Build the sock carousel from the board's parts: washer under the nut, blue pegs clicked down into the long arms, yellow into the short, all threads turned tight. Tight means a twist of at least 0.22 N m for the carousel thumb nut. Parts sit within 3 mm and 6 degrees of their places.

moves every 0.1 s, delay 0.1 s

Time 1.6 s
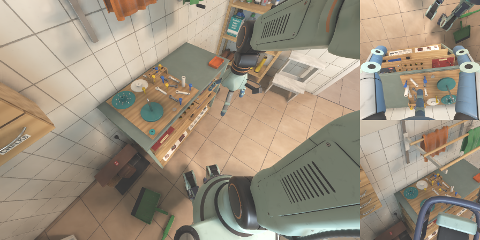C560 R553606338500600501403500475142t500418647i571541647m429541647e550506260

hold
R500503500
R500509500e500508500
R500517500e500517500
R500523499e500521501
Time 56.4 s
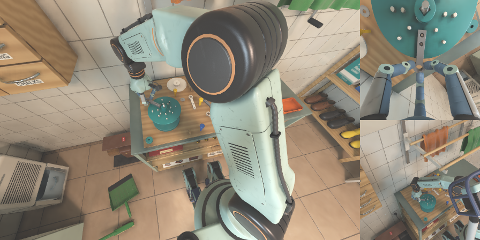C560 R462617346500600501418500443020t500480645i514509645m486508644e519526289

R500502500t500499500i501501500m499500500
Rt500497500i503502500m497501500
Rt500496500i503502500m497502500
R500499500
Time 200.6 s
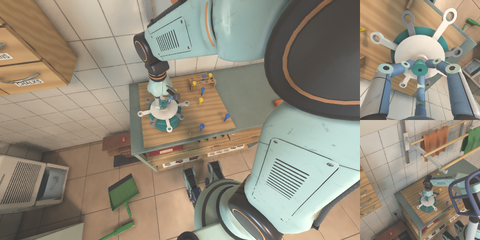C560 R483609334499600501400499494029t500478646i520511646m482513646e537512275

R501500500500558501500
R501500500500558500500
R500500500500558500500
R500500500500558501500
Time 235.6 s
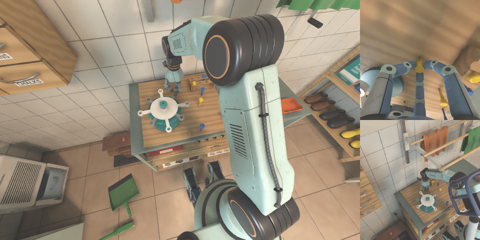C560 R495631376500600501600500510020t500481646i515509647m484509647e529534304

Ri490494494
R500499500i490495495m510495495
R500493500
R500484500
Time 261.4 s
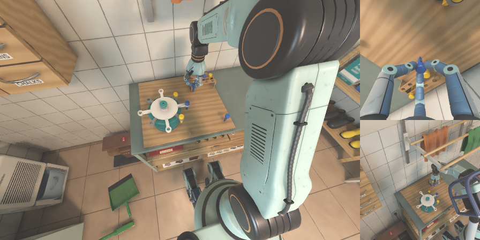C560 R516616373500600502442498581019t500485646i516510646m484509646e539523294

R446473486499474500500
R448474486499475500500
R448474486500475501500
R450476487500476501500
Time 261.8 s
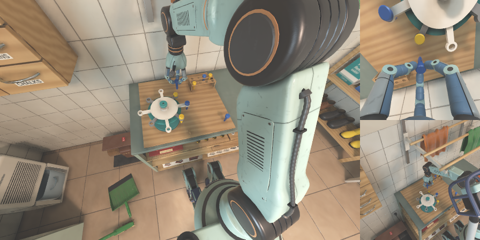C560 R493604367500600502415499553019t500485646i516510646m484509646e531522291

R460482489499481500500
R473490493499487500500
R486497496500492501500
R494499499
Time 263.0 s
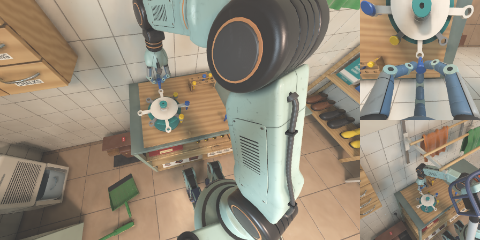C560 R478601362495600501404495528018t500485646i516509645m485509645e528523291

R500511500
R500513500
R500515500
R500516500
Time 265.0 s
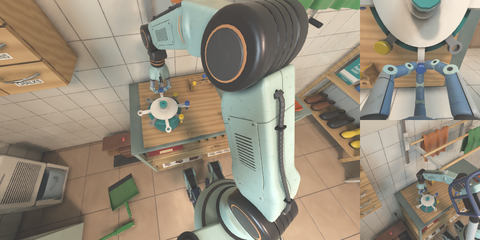C560 R478616362495600501404495528017t500486645i516509645m485509645e527526294

R500499500
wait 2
R500499500t500508496i489494495m510494495
R500498500t500501500i499500500m501500500
Rt500498500i502501500m498501500
R500497500t500496500i503502500m497502500
R500491500t500492500i505503500m495503500
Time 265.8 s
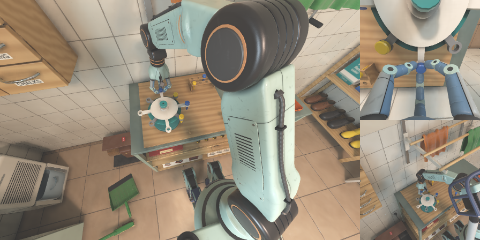C560 R478615362495600501404495528022t500483646i518510646m483510646e527526293

R501485500t500492500i505503500m495503500
R504484502i503501500m497501500
R510486507500499500500t500498500
R526490516500497499500t500499501m500500501
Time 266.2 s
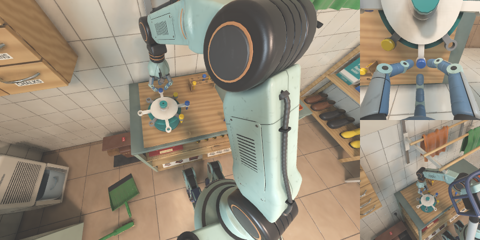C560 R479609363495600501404495528034t500475646i522512646m478512646e528525293

R541494525501495499500
R550501529500493498500
R551508530500493498500i500500501
R550516531501494498500
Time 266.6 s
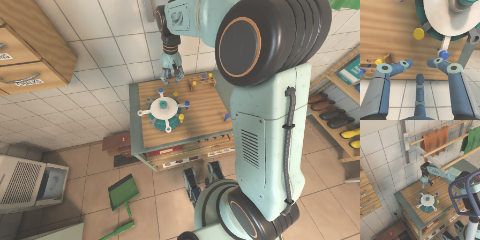C560 R497608374497600501402497519035t500475647i522512646m478513647e534526297

R549522529501494498500
R545525527501494498500
R540526524501495499500
R528523517500496499500
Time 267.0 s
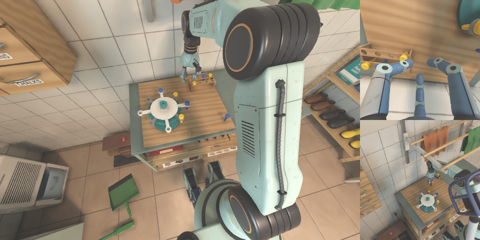C560 R518618386499600501401498510035t500475647i522512647m478513647e539533306

R515517509
R506509503
hold
hold
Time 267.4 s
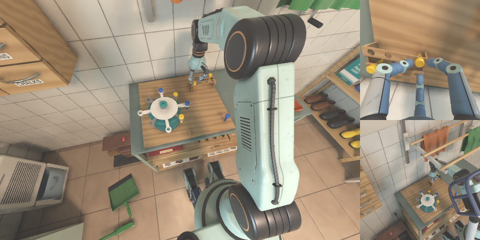C560 R524624390499600501400499508035t500475647i522512647m478513647e541535309

hold
R500505499
R500510499
R500512499
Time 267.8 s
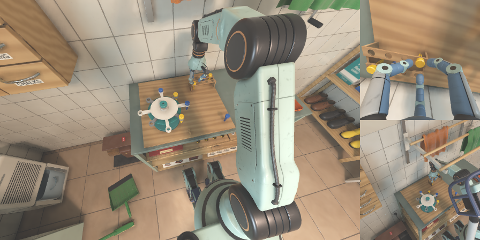C560 R524625390499600501400499508035t500475647i522512647m478513647e540535309

R500510500501500500500
R500506500
hold
hold
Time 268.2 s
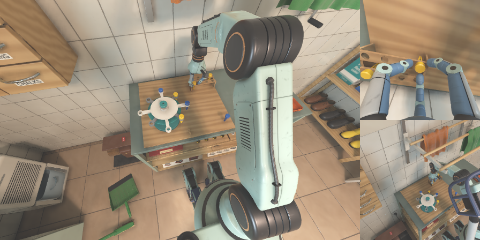C560 R524628390499600502400499508035t500475647i522512647m478513647e540536309

Rt500505500i494497500m505497500
hold
Rt500506500m505497500
Rt500506500i499500499m505497500
Rt500506500m505497500
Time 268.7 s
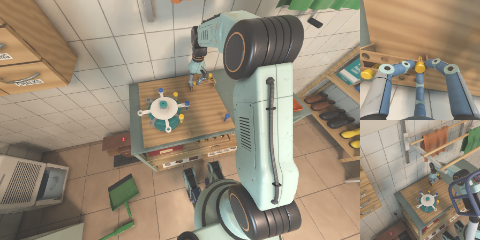C560 R524628389500600502400499508026t500479647i519510648m483510647e540536309

Rt500507499m501499499
Rt500503499i498500499m502499499
Rt500505498i494497498m507496497
Rt500507496i491495496m511493495
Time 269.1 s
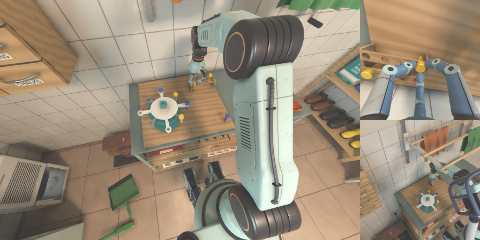C560 R524628390500600502400499508022t500482647i518510646m484510647e540536309

Rt500509496i489494496m512492494
R500498500i490495496
R500493500i491495496
R500485500t500506497i494497497m508495496
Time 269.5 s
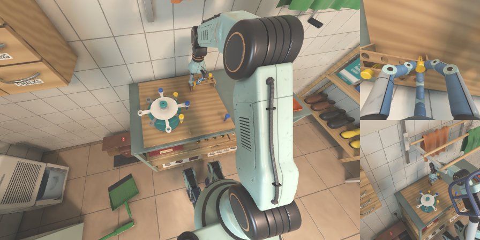C560 R524628389499600502400499508019t500483647i516509646m485508647e540535309

R500478500
R500475501
R500475501t500506498
R498468499499499500500
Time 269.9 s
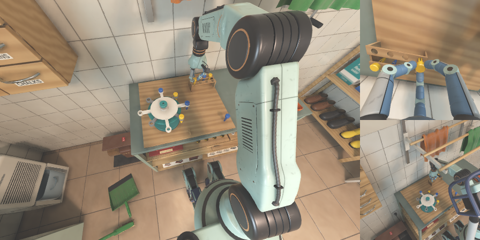C560 R524618390499600502400499508019t500483646i516510646m485509647e541533306

R494455496500498500500
R483451489500496500500
R469457479500492500500t500507497i492496497m510494495
R458465471499489499500t500508496i491495496m511493494
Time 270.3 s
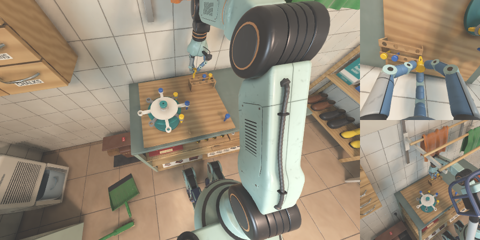C560 R519599386499600502400499503019t500483647i516509646m485509647e539527300

R453469468499487500500i490495495
R451473467500487500500
R450477466500487500500
R448481465499486500500t500507497i492496496m509494495
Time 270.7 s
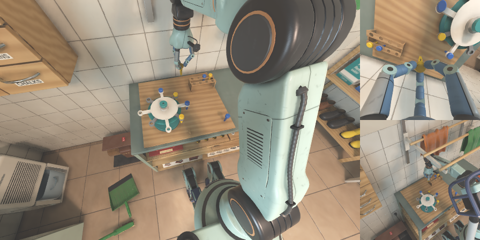C560 R498586372500600502401500484019t500483646i516509646m485508647e534522291

R447486465499486501500t500508497i491496496m510493495
R447492464499486501500m511493494
R448498464499486500500i491495496
R453511468499487500500t500507497i492496497m510494495
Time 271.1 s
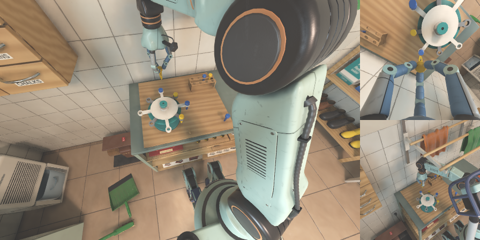C560 R475581356500600502407500463019t500483647i516510646m485508647e527521286

R466530477500490501500t500506497i493497497m508495496
R481538487500495501500t500507497i492496496m510494495
R493532495t500508497i491495496m511493495
R499521499t500508496m511493494
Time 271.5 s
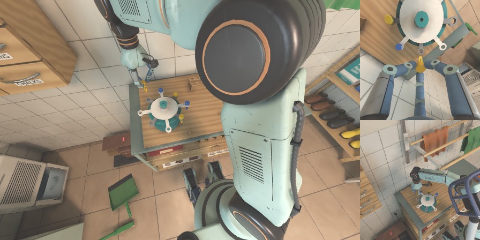C560 R462593347500600502412500452019t500483647i516510646m485508647e523522285

R501509500
Rt500506497i494497497m508495496
hold
hold
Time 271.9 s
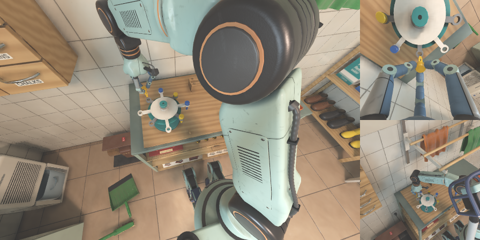C560 R463597347499600501412500453019t500483646i516510646m485508647e523522285

R500506501500499501500t500509496i489494495m512492493
R501512502t500512495i485492493m516490491
R501514501t500512494i485492492
R500513500
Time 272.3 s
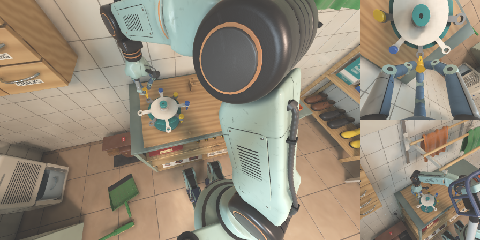C560 R463601348498600501412499452018t500483646i516509646m485508647e523522286

R500513500
R501515500
R500516500
R500516500
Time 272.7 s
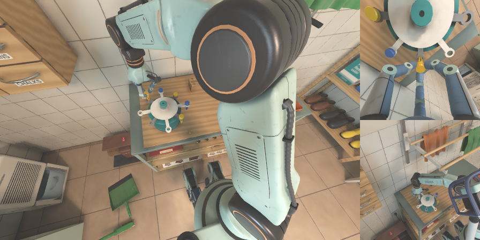C560 R463607348498600501412499452018t500484646i515509646m485508647e522523287

R500515500
R500513500
R500511500
R500509500
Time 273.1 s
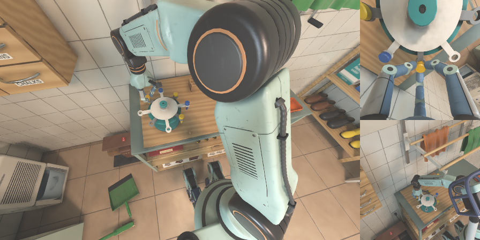C560 R463613348498600501412499452018t500484646i515509646m485508647e521524288

R500508500
R500508500
R500509500
R500511500t499513494i484491491m519489489
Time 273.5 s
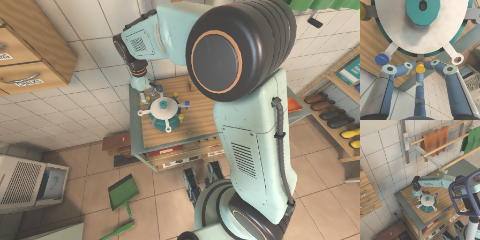C560 R463616348498600502412499452018t500484646i515509645m485508646e521525289

R500511500t499515493i482489490m521488487
R500510500t500517491i480488488m523488486
R500506500
R500502500
R500499500i480488489
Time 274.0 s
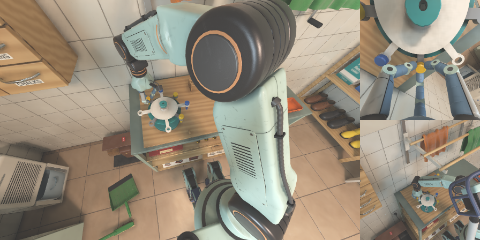C560 R463616348498600502412499452017t500484646i515509645m486508646e521525289

R500498500
R500498500t500515493i483490490m520489488
Rt500512495i486491493m516491491
Rt500514494i484490491m518489489
Rt500516492i482489489m521488487
Rt500513494i485491492m517491491
R500498500t500504498i495497498m506497497
Rt500499500i501501500m499501500
R500497500t500497500i503502500m497501500
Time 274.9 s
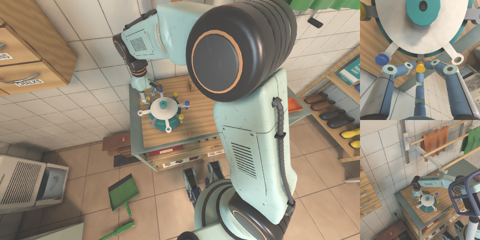C560 R463615348498600501412499452019t500483647i516510646m485508647e521525288

R500496500t500495500i504502500m496502500
R500491500t500492500i506503500m494504500
R500486499t500494500i503501501m495503500
R504484499t500497500
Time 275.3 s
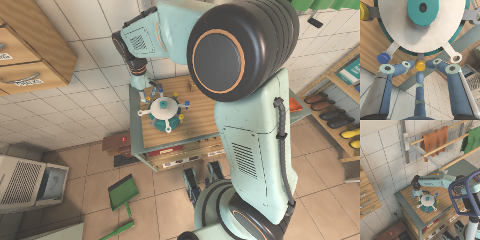C560 R463612348498600501412499452032t500476647i521513646m480511647e522524287

R512484498
R529484496
R545484493500499500500
R554485492500498499500
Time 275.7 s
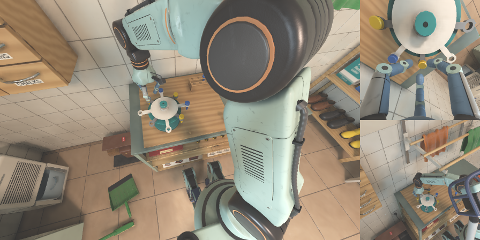C560 R472605346498600502413499452034t500475647i522512647m478512647e530517282

R557486491499497499500
R559487491
R561488491500498499500
R561494491500498499500
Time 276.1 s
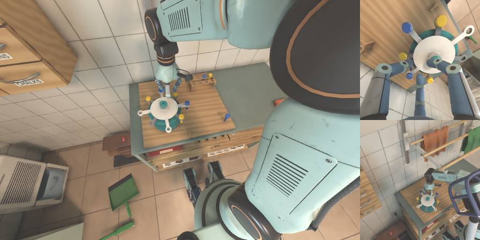C560 R497599342498600501414499449034t500475647i522512647m478512647e544510270

R560500491500498499500
R559509491500498499500
R558517491500498498500
R558523491499498498500
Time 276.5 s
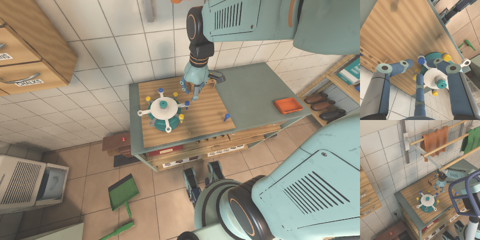C560 R523601338498600502416499446034t500475647i522512647m478512647e550506260

R556525491499498499500
R556526491500498499500
R554526492501498498500
R551529492500498498500
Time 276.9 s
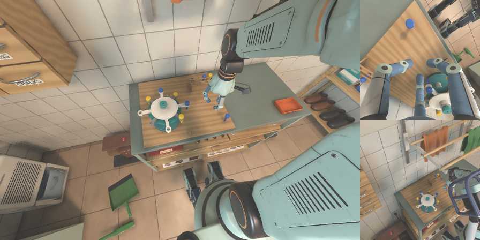C560 R548612334498600501418500443034t500475647i522512647m478512647e550506259

R545530493
R528527496500499499500
R512522498
R503513500
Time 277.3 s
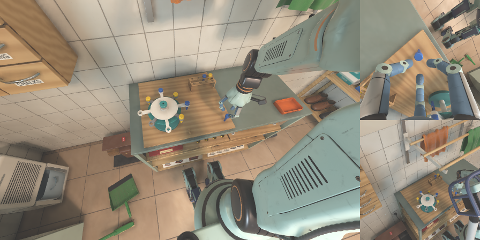C560 R563624332499600501419500442034t500475647i522512647m478512647e551507265

hold
R500500500
hold
R500501500
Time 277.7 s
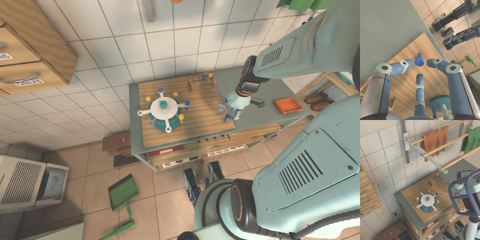C560 R564626332500600501419501442034t500475647i522512647m478512647e551508266

R502507500
R503513500
R502513500
R501510500
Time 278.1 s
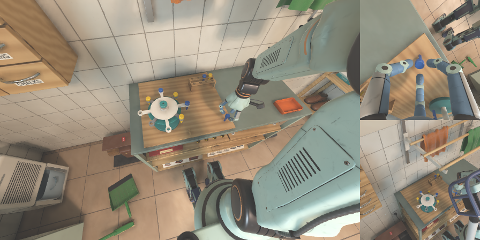C560 R564629332500600501419501441034t500475647i522512647m478512647e552509269

R500506500
hold
hold
hold
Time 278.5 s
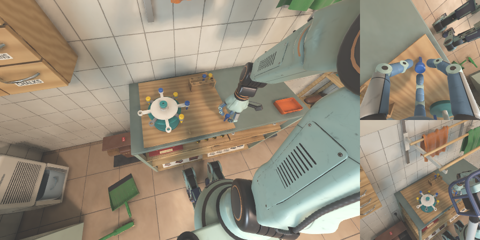C560 R564631332500600501419501442034t500475647i522512647m478512647e552509270

Rt500505500i495497500m505498500
hold
Rt500505500i495497500m505497500
Rt500505500i495497500m505497500
Rt500505500i495497500m505497500
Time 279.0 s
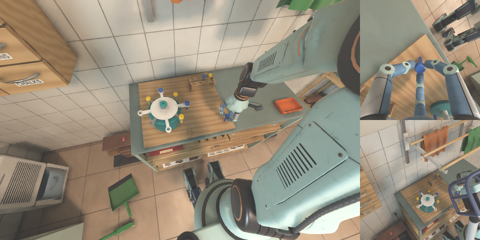C560 R564631332500600501419501442022t500481647i516509647m483510647e552509270

Rt500503500i499499500m501499500
Rt500503498i495497497m505497497
Rt500506496i490495494m509495494
Rt500508496i488493494m512493494
